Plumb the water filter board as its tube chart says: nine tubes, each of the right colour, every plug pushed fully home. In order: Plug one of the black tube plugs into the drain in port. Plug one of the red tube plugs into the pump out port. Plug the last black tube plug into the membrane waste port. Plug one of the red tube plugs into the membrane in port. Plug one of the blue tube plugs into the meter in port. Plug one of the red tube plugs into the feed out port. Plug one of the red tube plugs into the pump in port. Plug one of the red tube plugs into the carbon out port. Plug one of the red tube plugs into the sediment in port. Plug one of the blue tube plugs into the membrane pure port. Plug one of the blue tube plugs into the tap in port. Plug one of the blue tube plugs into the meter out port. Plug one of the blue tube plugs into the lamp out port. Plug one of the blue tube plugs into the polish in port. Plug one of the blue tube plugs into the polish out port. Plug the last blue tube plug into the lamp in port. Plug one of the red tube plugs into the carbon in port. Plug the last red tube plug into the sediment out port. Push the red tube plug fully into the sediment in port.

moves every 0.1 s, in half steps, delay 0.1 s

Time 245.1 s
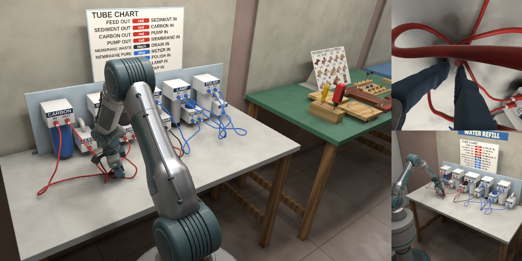C529 R429695507508594533471470591016e460564433

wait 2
R499500498
R501492498
R502490499502502499500
R504488501502504499510
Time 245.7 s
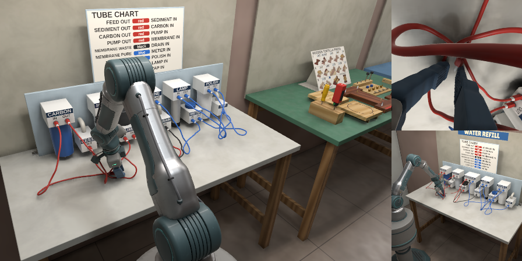C529 R429694507508594533471470591017e460563432

R503490503502510499500
R503494503500518500500
R501498504500520500500
R500498506500518500500
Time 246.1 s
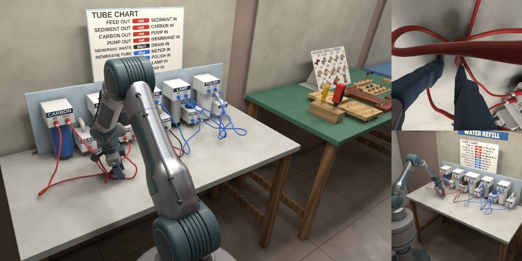C529 R429693507510594533477470593027e460563432

R497496503
R494496500
R487498497
R480498495
